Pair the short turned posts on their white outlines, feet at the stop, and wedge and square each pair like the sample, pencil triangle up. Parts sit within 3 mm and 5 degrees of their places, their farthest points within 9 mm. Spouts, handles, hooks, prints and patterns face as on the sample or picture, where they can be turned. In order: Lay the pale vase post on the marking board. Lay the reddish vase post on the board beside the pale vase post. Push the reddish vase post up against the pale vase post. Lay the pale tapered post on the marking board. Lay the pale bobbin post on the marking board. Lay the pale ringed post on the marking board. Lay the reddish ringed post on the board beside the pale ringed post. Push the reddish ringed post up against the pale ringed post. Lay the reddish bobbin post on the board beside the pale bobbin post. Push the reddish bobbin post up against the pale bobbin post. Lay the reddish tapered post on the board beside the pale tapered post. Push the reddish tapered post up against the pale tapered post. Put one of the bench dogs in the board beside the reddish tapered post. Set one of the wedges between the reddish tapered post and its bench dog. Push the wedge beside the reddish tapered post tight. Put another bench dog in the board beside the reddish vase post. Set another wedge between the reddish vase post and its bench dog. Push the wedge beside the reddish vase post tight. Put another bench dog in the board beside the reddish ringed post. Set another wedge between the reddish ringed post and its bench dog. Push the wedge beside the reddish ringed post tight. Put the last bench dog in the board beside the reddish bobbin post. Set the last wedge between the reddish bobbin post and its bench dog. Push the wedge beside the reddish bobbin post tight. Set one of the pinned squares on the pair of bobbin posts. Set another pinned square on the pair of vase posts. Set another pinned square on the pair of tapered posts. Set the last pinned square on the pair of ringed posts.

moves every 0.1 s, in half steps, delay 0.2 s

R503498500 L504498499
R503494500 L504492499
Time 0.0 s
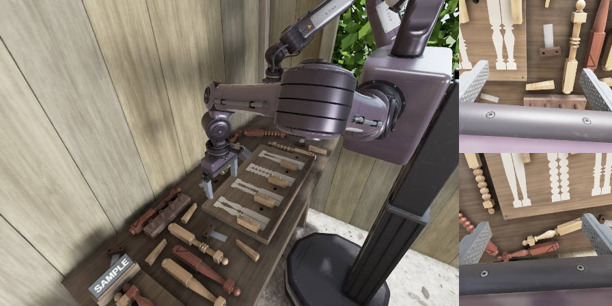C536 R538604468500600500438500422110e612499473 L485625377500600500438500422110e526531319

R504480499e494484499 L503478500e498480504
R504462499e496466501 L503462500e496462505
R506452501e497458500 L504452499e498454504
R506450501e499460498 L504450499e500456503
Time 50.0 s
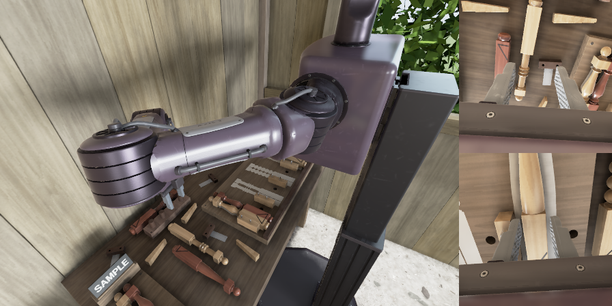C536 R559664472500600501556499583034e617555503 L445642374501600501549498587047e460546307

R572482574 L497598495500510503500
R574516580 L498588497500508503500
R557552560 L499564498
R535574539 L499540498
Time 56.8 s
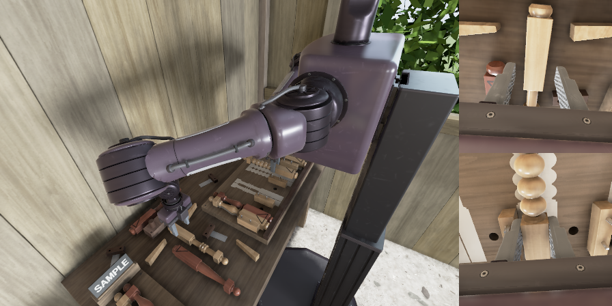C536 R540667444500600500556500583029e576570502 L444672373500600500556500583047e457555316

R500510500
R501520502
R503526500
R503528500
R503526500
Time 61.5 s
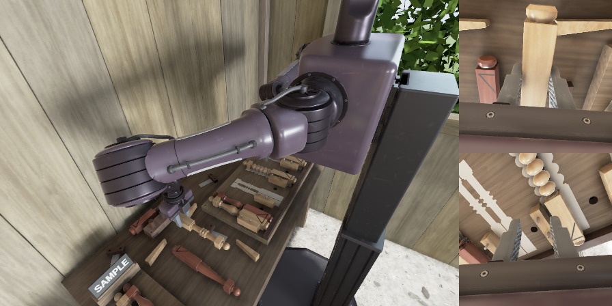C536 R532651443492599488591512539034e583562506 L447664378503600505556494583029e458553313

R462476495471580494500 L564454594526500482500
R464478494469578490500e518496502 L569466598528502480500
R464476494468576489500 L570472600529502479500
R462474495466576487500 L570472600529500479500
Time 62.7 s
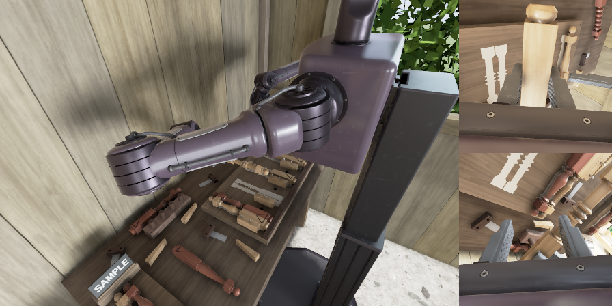C536 R505635439467580450508450414054e594565505 L487639436539572558541431559029e455560326

R474480494464546474500
R482486495476532483500 L500500497
R490492497487516492500
hold
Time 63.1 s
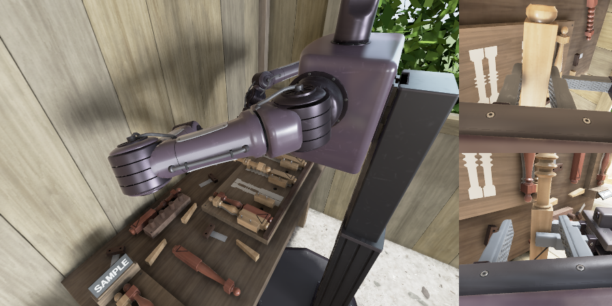C536 R498631439461572442465431437054e594567505 L487639437539571559540430559029e455561326

R502498499500500500500
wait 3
R502498496
hold
hold
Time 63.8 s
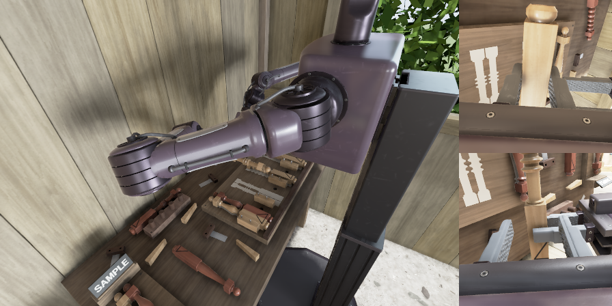C536 R497630438460571442461429441054e594567505 L487639437539571558540430559029e455561326

hold
R498510490
R491520480
R487528475 L500500497
R486530473
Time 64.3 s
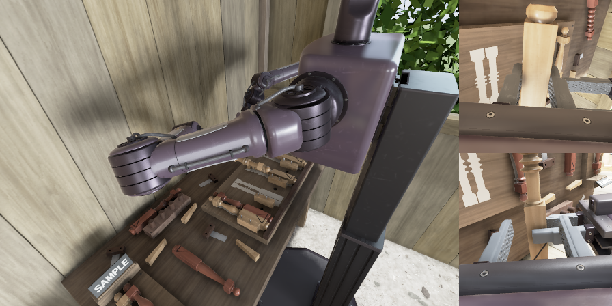C536 R497632437460571441461429441054e592569504 L487639437539571558540430559029e455561326

R487526475
R489520481
R496510488
hold
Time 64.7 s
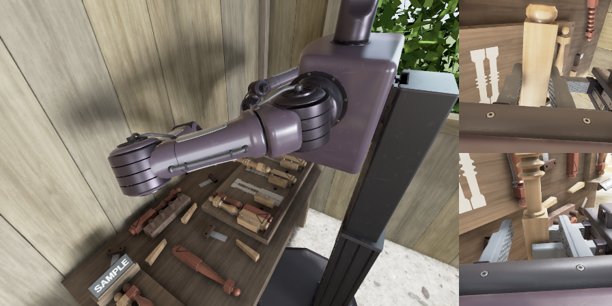C536 R493638431460571441461429441054e587573503 L487639437539571558540430559029e455561326

R502498499
R502500499500500500460
R502500499500500500460
R502498499500500500460
hold
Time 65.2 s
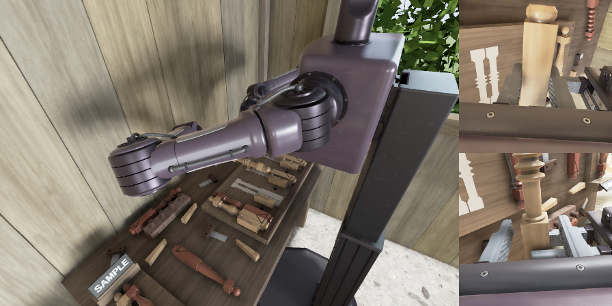C536 R493639431460571442461429441054e587574503 L487639437539571558540430559029e455561326

hold
R502498499500500500460
R502498499498500501470
hold
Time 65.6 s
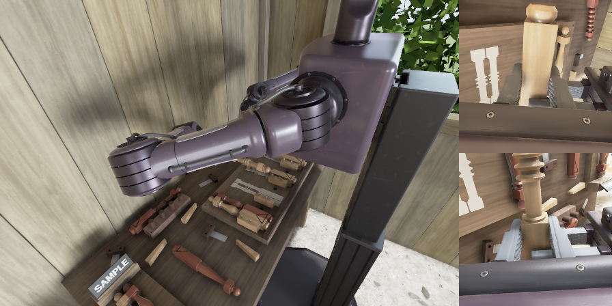C536 R493639431460571442460429441029e587574503 L487639437539571558540430559029e455561326

hold
hold
L503498498502500499521
R502498499500500500500
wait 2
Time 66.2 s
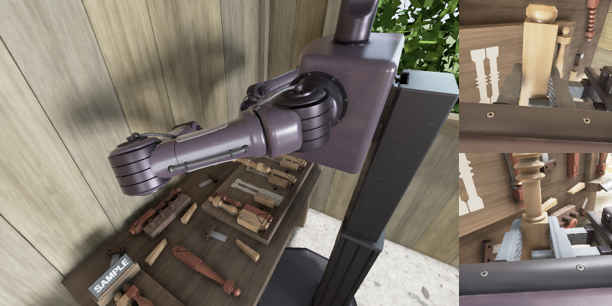C536 R493639431461571441461429441029e587574503 L487639437539571558540430559030e455561326

hold
hold
L499496496
L496488491
L490478483
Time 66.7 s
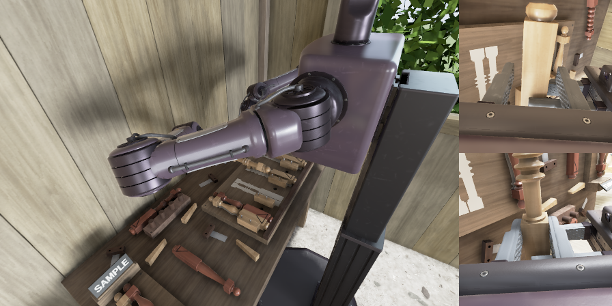C536 R493639431460571441461429442029e587574503 L487639437540571559540429558050e456561326

L484470474
L486470473
L491476480
L495484489
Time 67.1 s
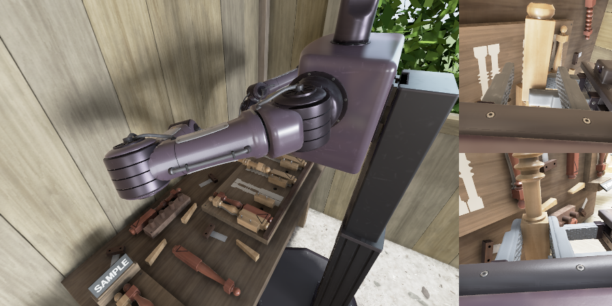C536 R493639431460571441461429442029e587574503 L484634433539571559540429559050e456557320

hold
hold
L502500499
hold
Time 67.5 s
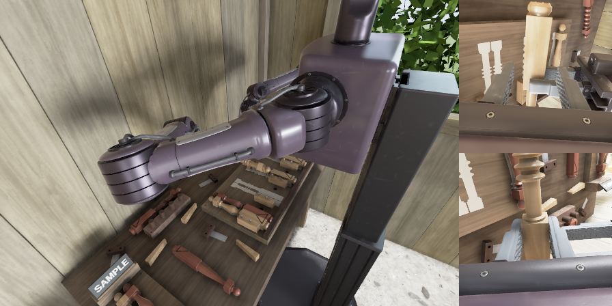C536 R493639431460571441461429441029e587574503 L483631431539571559540429558050e457557318

R505502497505494504500 L494502495501504504500
R511504495515482511500 L481506491500508510500
R517508490527466520500 L461512483499516520500
R524514488540450528500e475484503 L439520472499530533500
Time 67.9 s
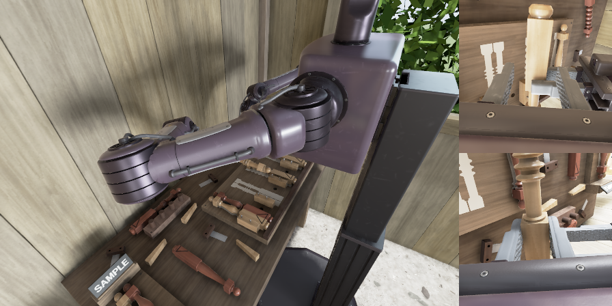C536 R494639430461572443467431435029e586573503 L481632430539572557544431557050e457556318

R527518486546438531500 L417526463496540540497e490470524
R528518485546434531500 L404530458494546543500e489464532
R528516485544432528500 L398532457492550545500e490468539
R530516486543430526500 L397532455492554545500e490468541
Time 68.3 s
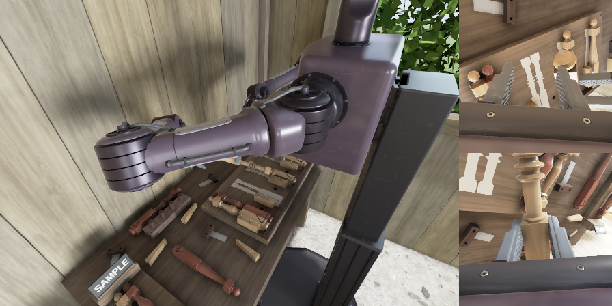C536 R499643427467581452516454412029e581570503 L463638422531583545576449541050e455550322

R530518486541428523500 L397532455490556541500
R530518486539426521500 L397530455488556538500
R530518486538426520500 L397532455485558535500
R530518486536424516500 L397534455484560533500e497506561
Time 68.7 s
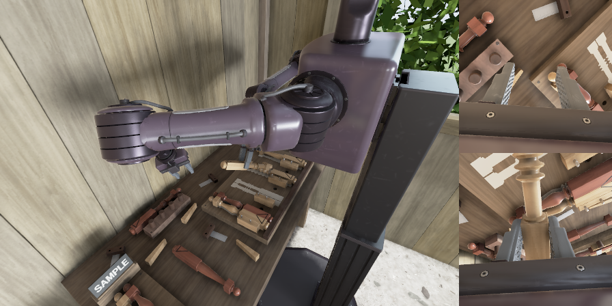C536 R505647425475590463568489427029e572567502 L440645413519594528597478506047e454544332

R530520486534422513500 L400540455482560530500e498528563
R530520486532422511500 L404552455481558525500e502540569
R530520486530420508500 L417564463482550520500e508548577
R530522486529420506500 L438578471484540516500
